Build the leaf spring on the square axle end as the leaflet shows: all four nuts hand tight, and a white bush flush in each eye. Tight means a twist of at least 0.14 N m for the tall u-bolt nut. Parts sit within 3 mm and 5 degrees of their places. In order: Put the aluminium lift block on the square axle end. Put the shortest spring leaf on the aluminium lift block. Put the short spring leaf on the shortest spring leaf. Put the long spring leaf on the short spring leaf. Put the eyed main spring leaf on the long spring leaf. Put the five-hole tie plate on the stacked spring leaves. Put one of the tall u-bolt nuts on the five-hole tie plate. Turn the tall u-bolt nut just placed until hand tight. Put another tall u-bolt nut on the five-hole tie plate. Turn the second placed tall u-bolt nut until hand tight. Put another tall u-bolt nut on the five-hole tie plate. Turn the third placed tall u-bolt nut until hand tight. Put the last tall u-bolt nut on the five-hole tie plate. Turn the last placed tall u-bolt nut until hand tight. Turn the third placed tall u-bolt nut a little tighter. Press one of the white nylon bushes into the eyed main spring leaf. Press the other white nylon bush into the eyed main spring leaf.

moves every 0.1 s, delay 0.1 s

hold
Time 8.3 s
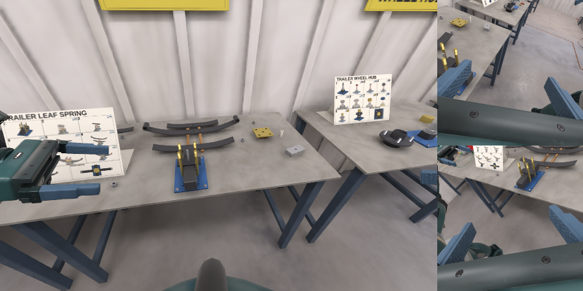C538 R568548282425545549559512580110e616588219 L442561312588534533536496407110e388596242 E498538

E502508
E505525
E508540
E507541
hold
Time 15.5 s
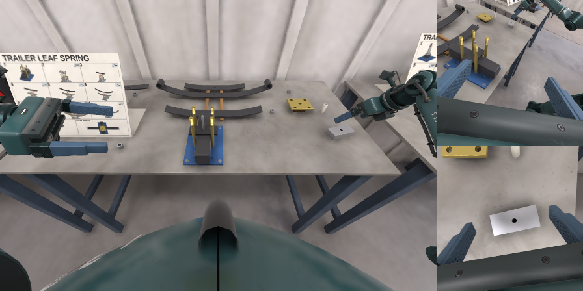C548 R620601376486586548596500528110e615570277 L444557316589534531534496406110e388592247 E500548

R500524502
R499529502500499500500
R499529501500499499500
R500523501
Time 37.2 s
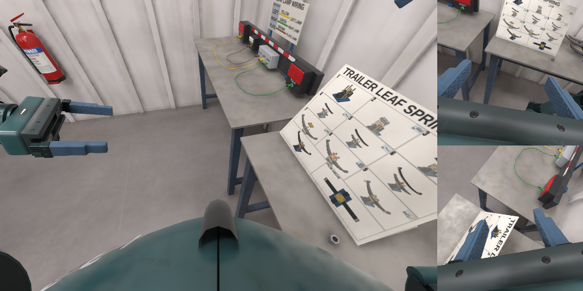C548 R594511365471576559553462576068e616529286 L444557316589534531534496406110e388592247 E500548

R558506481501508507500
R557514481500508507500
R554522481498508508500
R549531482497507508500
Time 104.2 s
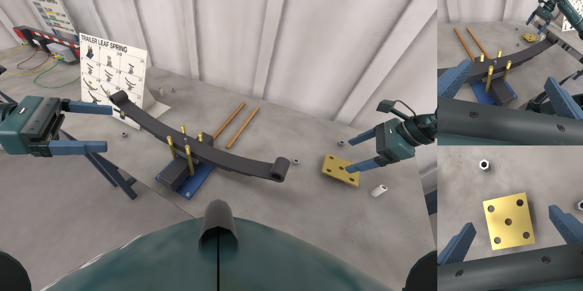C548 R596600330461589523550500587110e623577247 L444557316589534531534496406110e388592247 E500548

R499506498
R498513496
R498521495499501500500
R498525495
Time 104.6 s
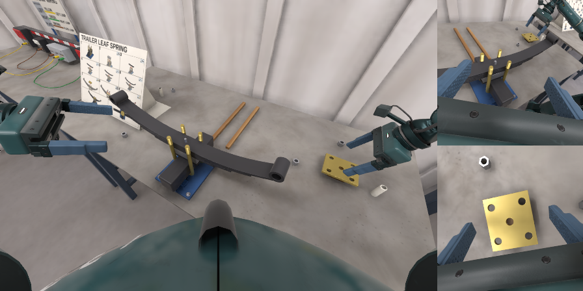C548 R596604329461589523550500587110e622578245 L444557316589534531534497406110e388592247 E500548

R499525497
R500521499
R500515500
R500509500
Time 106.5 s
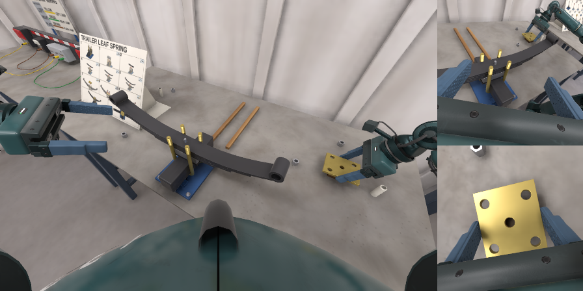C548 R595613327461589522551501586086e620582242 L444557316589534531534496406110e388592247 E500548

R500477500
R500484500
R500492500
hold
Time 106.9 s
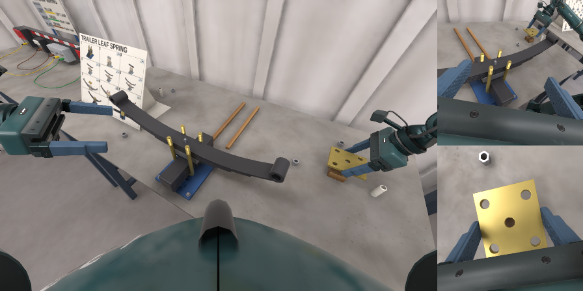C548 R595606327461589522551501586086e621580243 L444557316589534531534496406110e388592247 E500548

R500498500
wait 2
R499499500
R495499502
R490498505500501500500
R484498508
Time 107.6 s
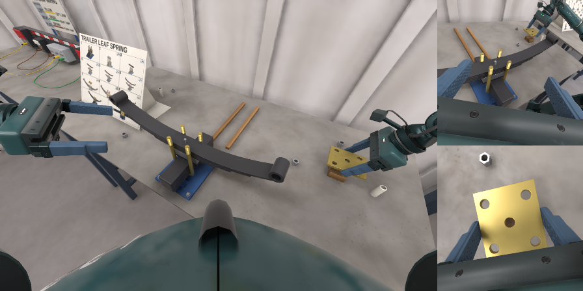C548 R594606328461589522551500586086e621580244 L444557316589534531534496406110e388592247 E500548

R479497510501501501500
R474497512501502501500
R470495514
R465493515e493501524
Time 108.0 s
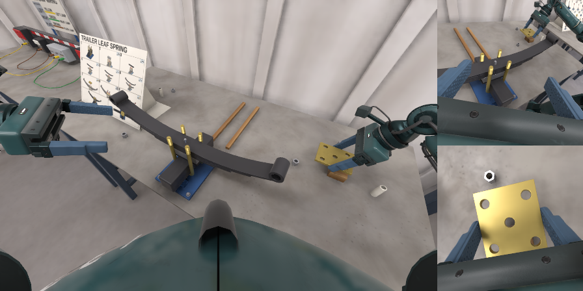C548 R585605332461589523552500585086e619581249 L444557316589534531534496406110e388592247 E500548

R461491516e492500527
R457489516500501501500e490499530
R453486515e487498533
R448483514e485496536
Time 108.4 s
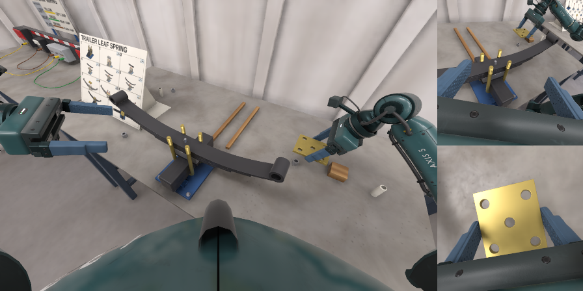C548 R569602339461589523553501585086e616582261 L444557316589534531534496406110e388592247 E500548

R445481512501499500500e483493538
R443479510501498501500e480489539
R440476507500497501500e478485540
R438474503500497501500e476481541
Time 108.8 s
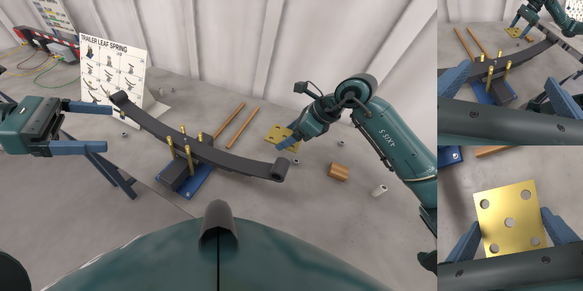C548 R545594344461589523552500586086e608579277 L444557316589534531534496406110e388592247 E500548

R437474499501497501500e475477539
R438474494501497501500e474473537
R439475489500498501500e474469534
R443478486500498501500e474467530
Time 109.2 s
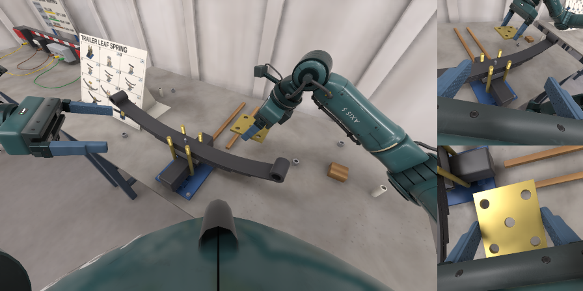C548 R518584344460589522548499588086e597569294 L444557316589534531534496406110e388592247 E500548

R447480483500498501500e475465526
R453485481e478466521
R460489481e482466516
R469494483500501501500e486469511
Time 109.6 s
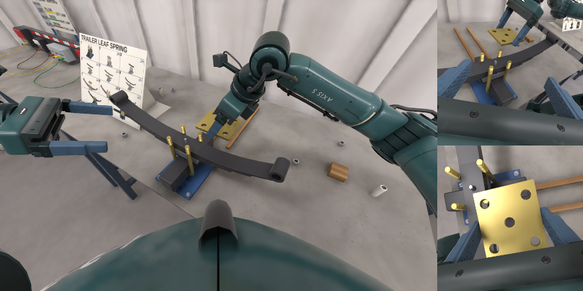C548 R496577336460589521546499589086e587555306 L444557316589534531534496406110e388592247 E500548

R476496485e488471508
R483499488500502501500e492477505
R489500491500502501500e494481503
R493500494500502501500e496484502
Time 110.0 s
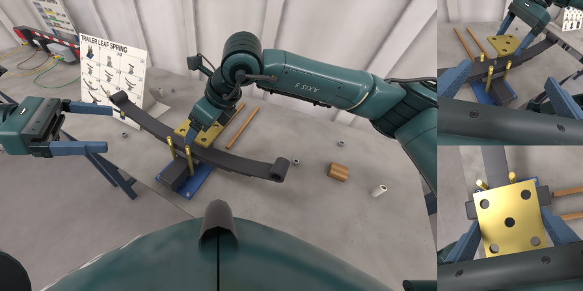C548 R485576330461589522548499588086e581543310 L444557316589534531534496406110e388592247 E500548

R496500497e497489500
R498499498e499494501
hold
hold
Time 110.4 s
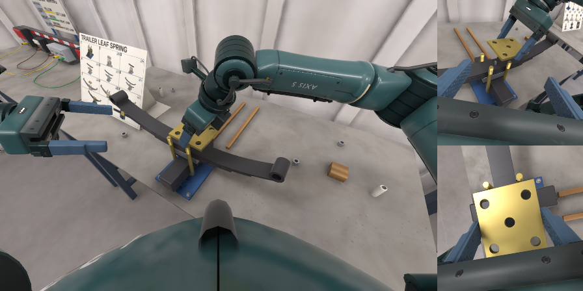C548 R483577328461589523549500587086e580538310 L444557316589534531534497406110e388592247 E500548

hold
R497500502
R493501505500501500500
R487503507
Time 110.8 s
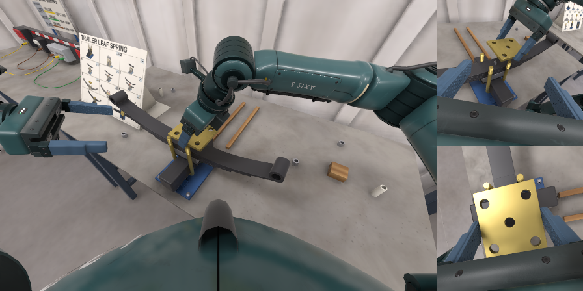C548 R482577329461589522550500587086e579538311 L444557316589534531534496406110e388592247 E500548

R484504508500500499500
R485505508
R488505507
R494505504
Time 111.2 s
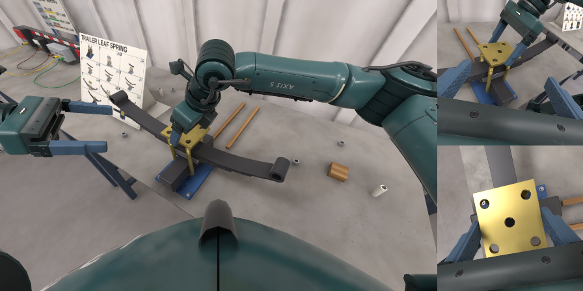C548 R476580332462590522550499587086e573538312 L444557316589534531534496406110e388592247 E500548

R499504501
R500502499
hold
hold
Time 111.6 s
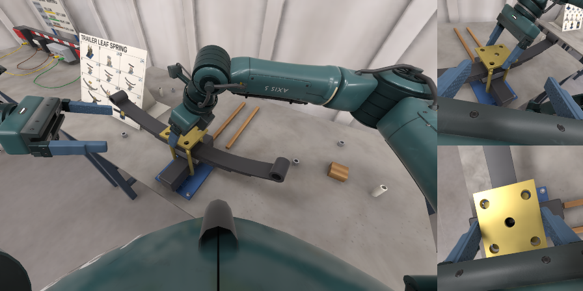C548 R475582333462590523550499587086e571540313 L444557316589534531534496406110e388592247 E500548

hold
R500499499
R500501499
R500503499
R500504500
R501504500
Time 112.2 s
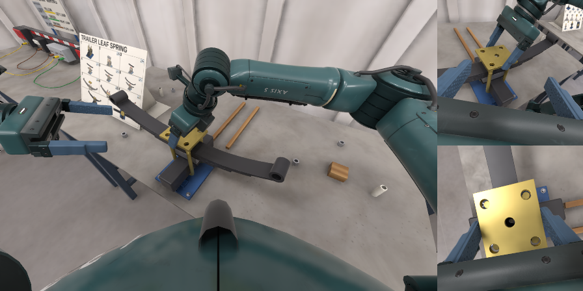C548 R474583333462590523550499587086e571540313 L444557316589534531534496406110e388592247 E500548

R501504500
R501504499
R500504499
R500504500
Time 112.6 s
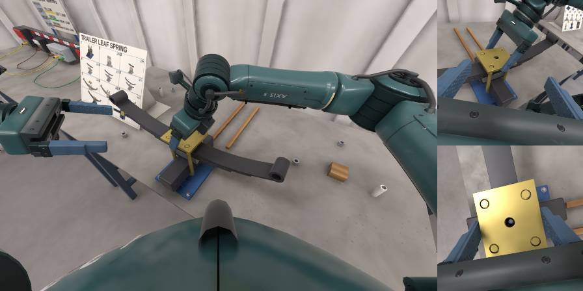C548 R475585333462590523550500587086e571542313 L444557316589534531534496406110e388592247 E500548

R500504500
R500504500
R500503499
R501503500
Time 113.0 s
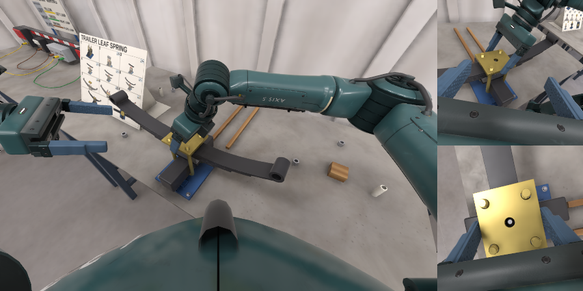C548 R474587333462590523550500587086e571543312 L444557316589534531534496406110e388592247 E500548

R501503500
R500503500
hold
hold
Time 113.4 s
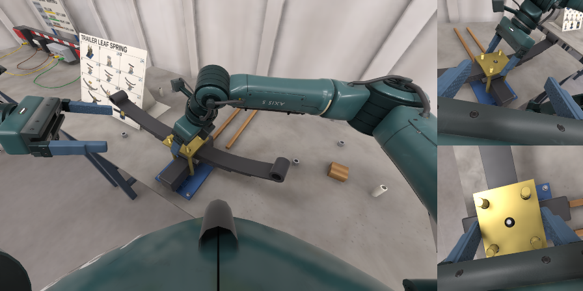C548 R475589333462590523550499587086e571544312 L444557316589534531534496406110e388592247 E500548

R500501499500500500512
hold
hold
hold
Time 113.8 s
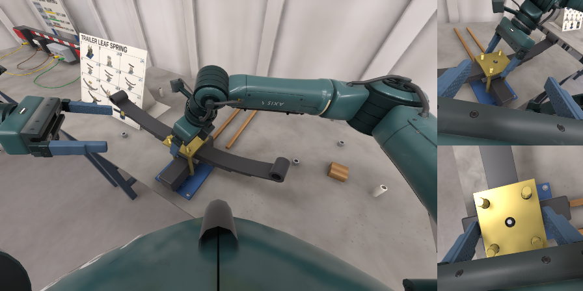C548 R475589333462590523550499587097e571544312 L444557316589534531534497406110e388592247 E500548

hold
hold
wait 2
R500495500 L497504504499499501460
R500488501 L493509510498497503460
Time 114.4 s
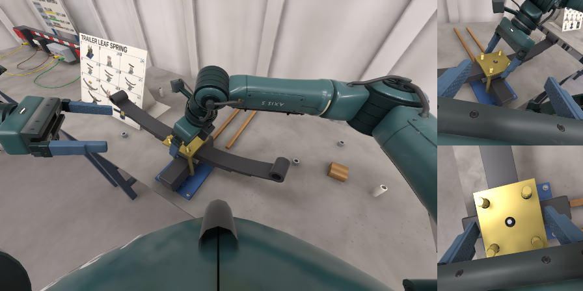C548 R475589333462590523550499587098e571544312 L444557316589534531534496406110e388592247 E500548

R502478501 L487516518496493506460
R507471502500501501500 L481523527494490508460
R518467504501504501500 L475531535492488510460
R530467508503507502500 L471536540491486512466
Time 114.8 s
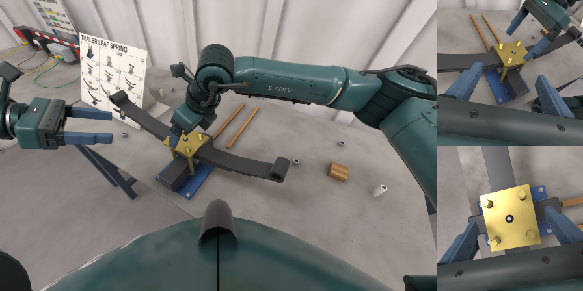C548 R477579333462589523551499586098e573540313 L438565326581544537545493411075e386590248 E500548

R543472511504510503500 L470537542490485513500
R553476514504512503500 L469537542490485514500
R557478515505513503500 L468538542490485514500e497488521
R558478515505514503500 L468538542491485514500e502492524
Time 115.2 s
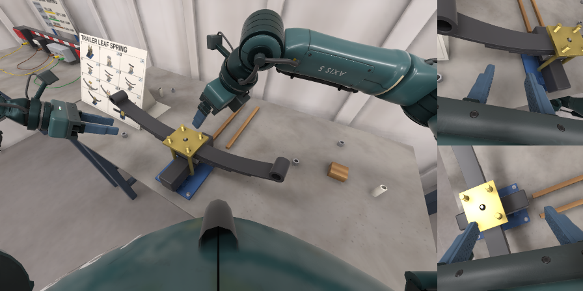C548 R496567339463586535564497577098e588535307 L424581344562565544564491423046e381583253 E500548

R558479515505513503500 L468537541491485514500e505493527
R559479515505513504500 L468536540491485513500
R559479515505513504500e537495467 L472532536492486512500
R559479515505514503500 L477526530493489510500
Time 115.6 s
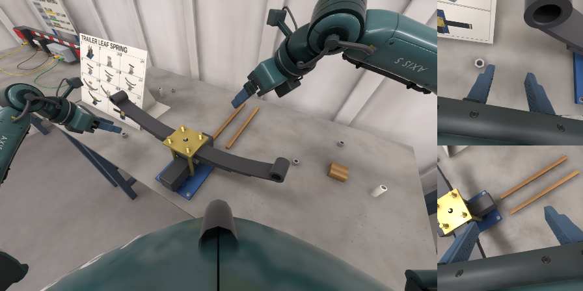C548 R521558345466580549578496562098e607534295 L411598361539581545580495440046e383580264 E500548

R559479515505514503500 L484518521495492508500
R560479515505514503500 L490511513498495505500
R560479514505513503500 L496504506499497502500
R560478514505513503500 L499501502500499501500
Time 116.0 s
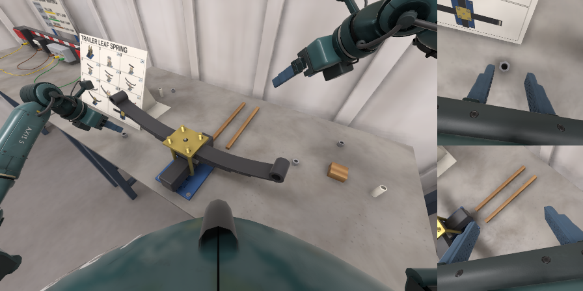C548 R547549352473575561589496544098e620533281 L404605368526587543586500448046e387579273 E500548

R559479514505514504500
R559479514505514504500
R553481513505512503500
R545484511504510502500
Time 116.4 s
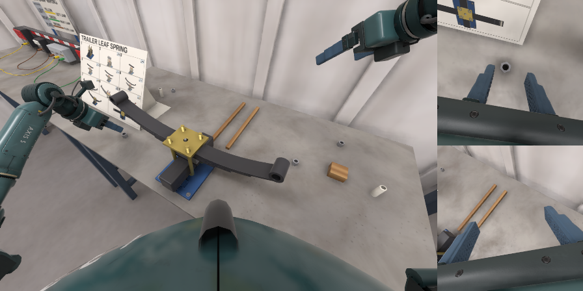C548 R572540358482569570597499526098e627534268 L404605369525587543586500449046e387579273 E500548

R532489507503507501500
R519493504502505501500
R508497502
R502499501
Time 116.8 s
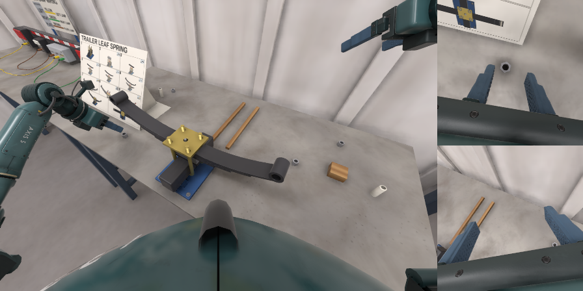C548 R584536361487566574599500517098e629534264 L404605369525587543586500449046e387579273 E500548

hold
hold
L501504505500501500500
L502510510500502499500
L503517511
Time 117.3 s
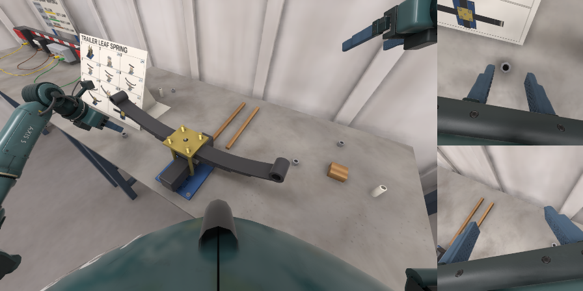C548 R584535361487566574599500516098e629534264 L405605369526587543586500448046e388579274 E500548

L502522510500501500500
L501523506
L500521502
L500516499
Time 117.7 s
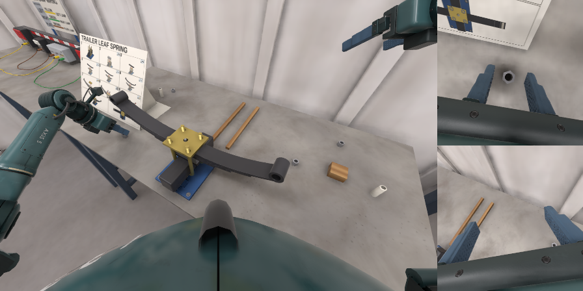C548 R584536361487566574599500516098e629534264 L405614373527587542584500446046e391580276 E500548

L500509500
L500504500
hold
hold
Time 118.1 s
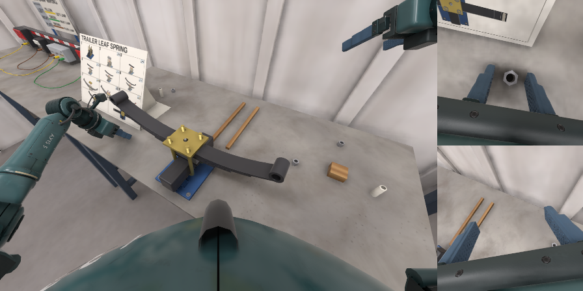C548 R584536361487566574599500516098e629534264 L405619373527587542585500447046e392582276 E500548

hold
L500500500500501500460
L500500500500501500460
L500500500500500500460
L500500500500500500466
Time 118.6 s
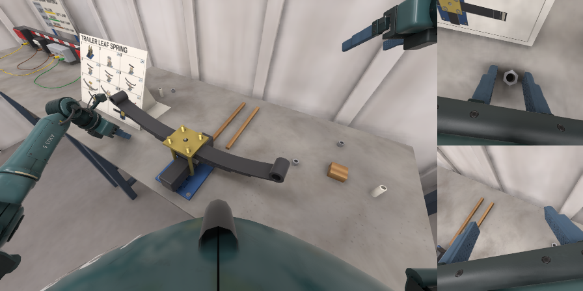C548 R584536361487566574599500516098e629534264 L405619373527587542584500446034e392582276 E500548

hold
hold
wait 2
L500498500
L500494500
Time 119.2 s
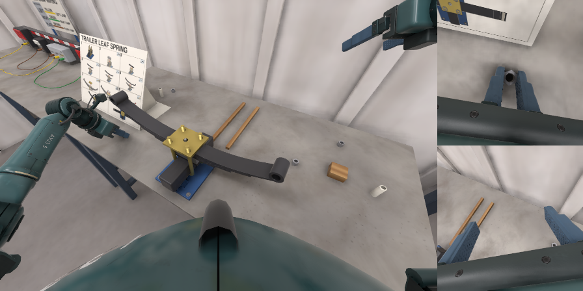C548 R584536361487566574599500516098e629534264 L405619373527587542584500446018e392582276 E500548

L501486498501500500500
L503478494502500499500e495500494
Re500498499 L507472485504501497500
L513468475507503495500
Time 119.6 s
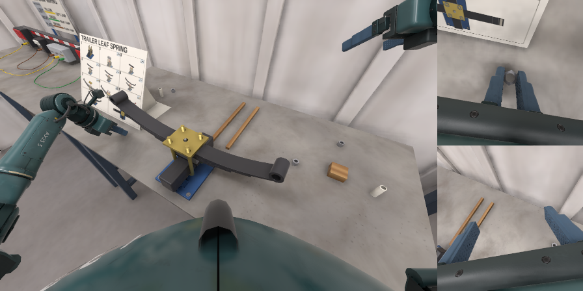C548 R584536361487566574599500516098e629534264 L406613372528586543584500446018e390581275 E500548

L517465465510505493500
L520463457511506490500
L521461453509507488500e484500455
L521458453507508488500e490501462
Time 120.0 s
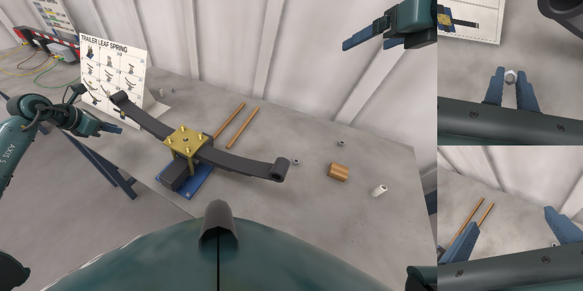C548 R584535361487566574599500516098e629533264 L413598358538576553581500441018e382581259 E500548

L522455455505509488500
L523453458503509488500
L526452461501508488500
L529452465498507489500
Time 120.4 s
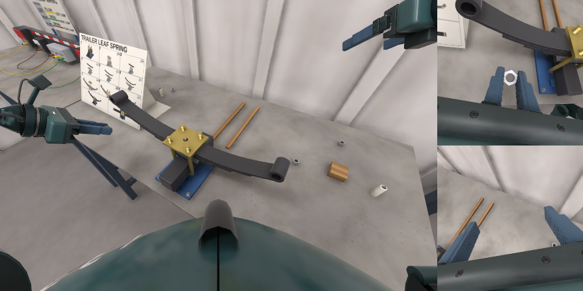C548 R584535361487566574599500516098e629533264 L422579339556563553573492432018e379581246 E500548

L532453469495506492500
L536453472493504494500
L537461479492503497500
L532473488492501500500
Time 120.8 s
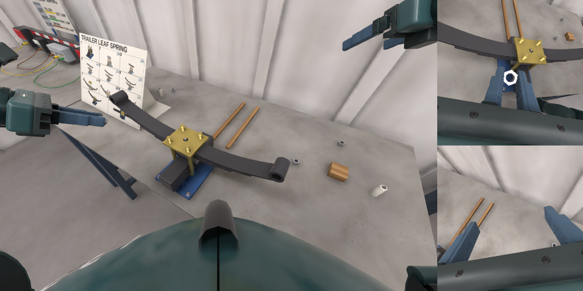C548 R584535361487566574599500516098e629533264 L436559325567559545566480427018e375575248 E500548

L527481493493499501500e489463518
L525484495493499502500e493466520
L526491498493497504500e502476530
L528500503493495507500
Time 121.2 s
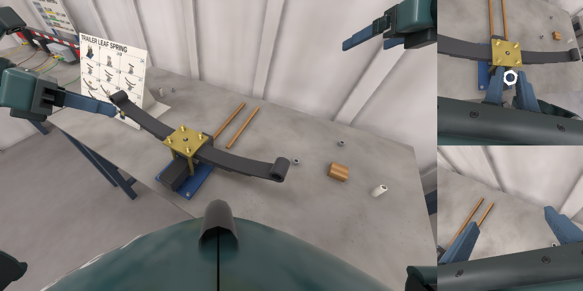C548 R584535361488566574599500516098e629533264 L448549321566565538566473430018e370559257 E500548

L529506505492495510500
L526518508494493514500
L521535512497490517500
L513546513500490518500
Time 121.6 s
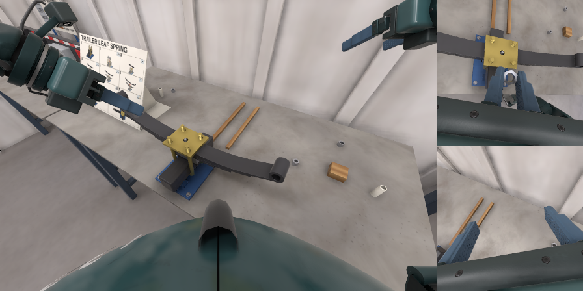C548 R584536361488566574599500516098e629533263 L460553323552578535576477439018e379557277 E500548

L505547512502492516500
L500538508503494512500
L498525505503496507500
L498514502502498504500
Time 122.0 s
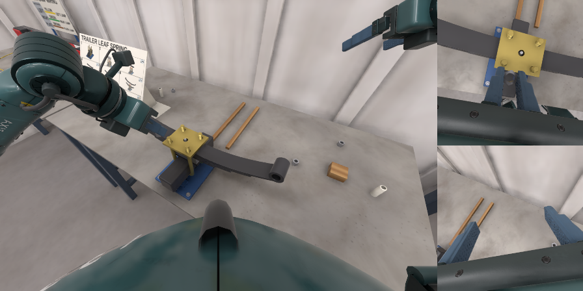C548 R584536361488566574599500516098e629533263 L464571328528586542586496449018e386560285 E500548

hold
hold
L500500501
L501500503
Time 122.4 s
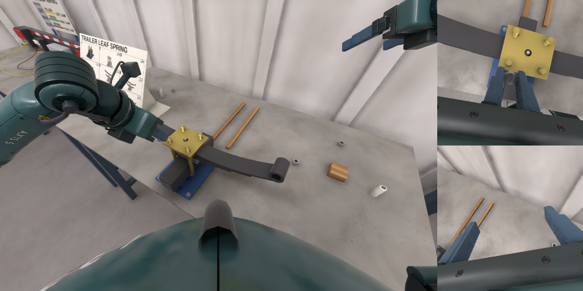C548 R584535361487566574599500516098e629533264 L463575328525587544587500451018e386562285 E500548

L503501506
L505503510
L506505512
L504506511
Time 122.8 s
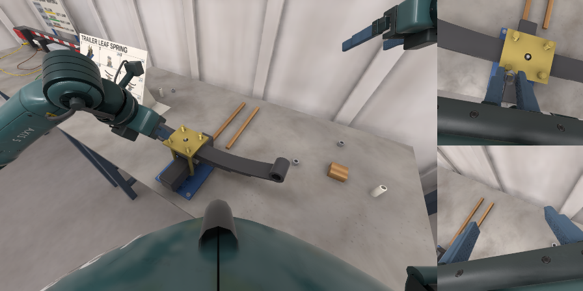C548 R584535361487566574599500516098e629533264 L464576331525587543587500451018e387562286 E500548

L503506507
L502505503
L500504501
hold
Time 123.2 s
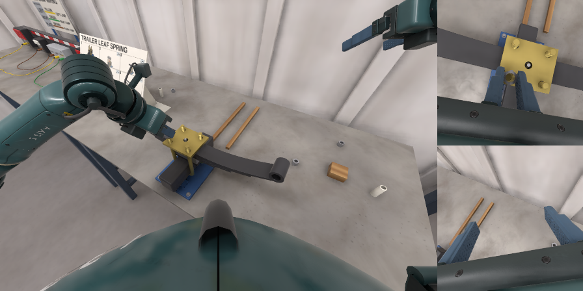C548 R584536361487566574599500516098e629533264 L466578334525587543587500451018e389564287 E500548

hold
hold
L500501500
L501503500
L501505499
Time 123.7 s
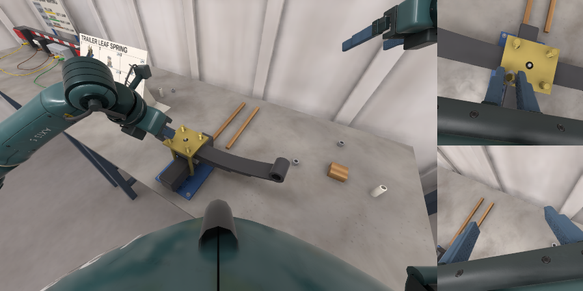C548 R584536361487566574599500516098e629533264 L466579334525587544587500451018e389564287 E500548

L501506499
L500506500
L500506500
L500506500
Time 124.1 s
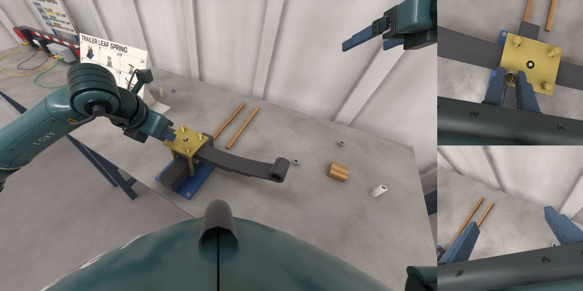C548 R584535361487566574599500516098e629533264 L466581334524587544587500451018e389565286 E500548

L500505500
hold
hold
L501502500500500500514
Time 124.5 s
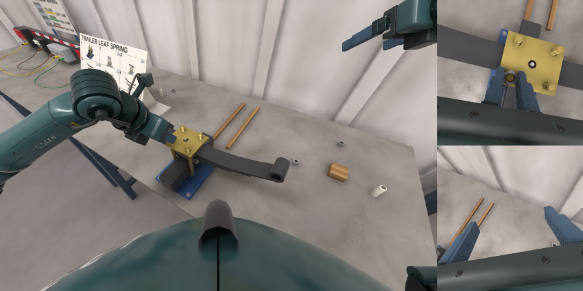C548 R584535361487566574599500516098e629533264 L466583334525587544587500451018e388566285 E500548

hold
hold
hold
L499499500498496499500
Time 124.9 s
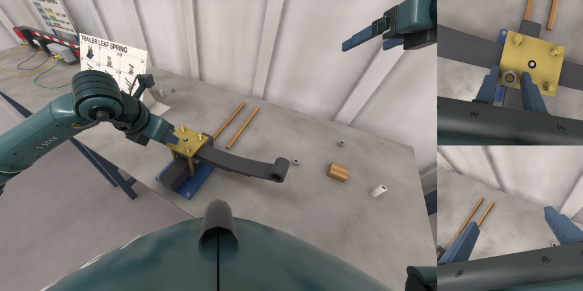C548 R584536361487566574599500516098e629533264 L466584334525587544587500451032e388566285 E500548

L499500500493488498500
L499500500487477496500
L499501500481466495500e516493520
L499500500479459495500e510475522
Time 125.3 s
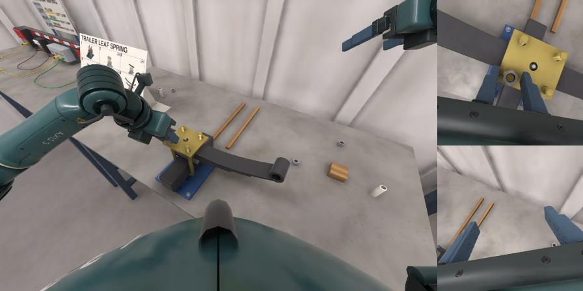C548 R584535361487566574599500516098e629533264 L466584334520590539594493467032e391566288 E500548

L499500499479456496500e507467520
L499500499481454498500e507464518
L499500499482454501500e508465516
L499499499484454501500e509467513
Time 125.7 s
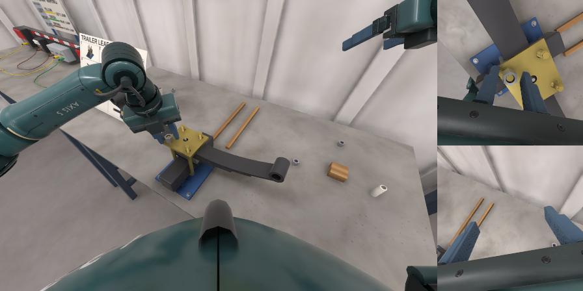C548 R584535361488566574599500516098e629533264 L465584334508598518593487534032e396554297 E500548

L500499499487453501500e507474509
L499499499492453501500e504482505
L500500500497452500500
L500500500499456500500
